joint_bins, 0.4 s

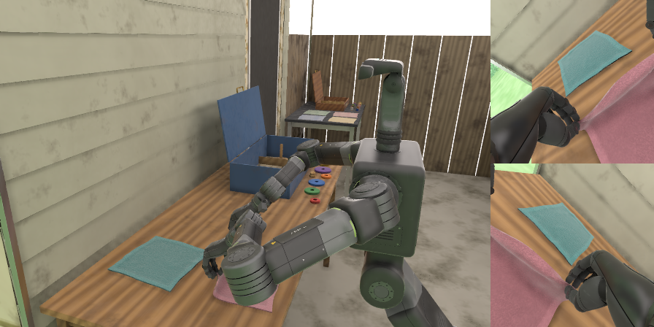R joints 76 37 -97 114 32 -70 81, 462 -82 876, 4 1 -100, 99 16 4, 2, tips 16 42 122, 21 60 125, 4 59 124, -13 56 122, -27 57 109. L joints 70 47 -91 120 30 -73 80, 448 145 875, 4 0 -100, -100 5 -4, 0, tips 16 -43 122, 21 -56 125, 4 -56 125, -13 -53 121, -28 -55 110. Torso joints 319. Base. Camera 15 1083 1572, 33 -89 -31, -94 -35 1

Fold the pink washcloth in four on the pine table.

123 138 121 166 93 106 153 0 128 128 128 128 128 128 128 128 128 128 128 128 128 128 128 117 136 125 165 94 106 148 0 128 127 128 128 129 128 128 129 128 128 128 128 128 129 128 128 128 128 128
